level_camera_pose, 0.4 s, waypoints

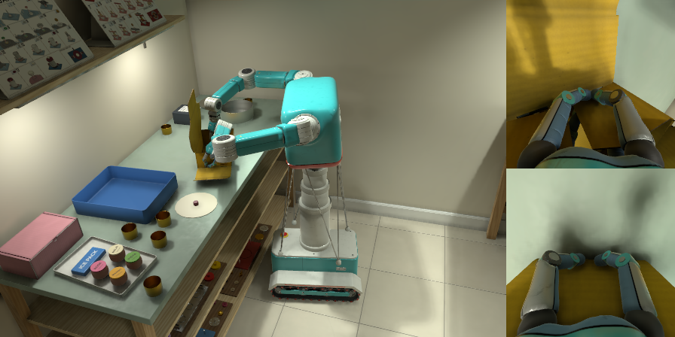R -271 1068 2045, -1 100 0, 71 0 -70, 16, tips 0 -20 120, 16 0 120, 0 10 119, -9 0 118. L -301 1065 1813, -45 89 6, -70 -31 -64, 6, tips 0 9 123, 7 0 123, 0 -10 124, -8 0 122. Base. Camera 1084, -4 52 85, 100 8 0
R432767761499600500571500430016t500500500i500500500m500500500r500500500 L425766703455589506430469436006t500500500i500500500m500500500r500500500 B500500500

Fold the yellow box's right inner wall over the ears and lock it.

R432772762501600500571500429017t500497500i495500498m500498499r502500499 L424770703453588504431466436000t500496498i495500497m500509495r505500497
